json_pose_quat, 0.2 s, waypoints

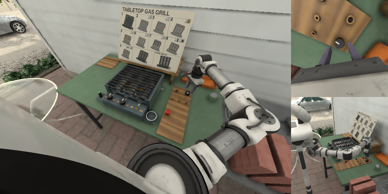R 834 -62 915, 1 0 -100, 77 63 0, 52. Base. Head 24 50. Camera 240 31 1425, 59 26 -77, 41 -91 0
{"arm": {"position": [0.834, -0.062, 0.915], "rotation": [0.003, 0.429, 0.903, -0.001], "gripper": 0.052}, "base": [0.000, 0.000, 0.000], "head": [0.417, 0.873]}

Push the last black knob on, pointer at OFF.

{"arm": {"position": [0.834, -0.062, 0.906]}}
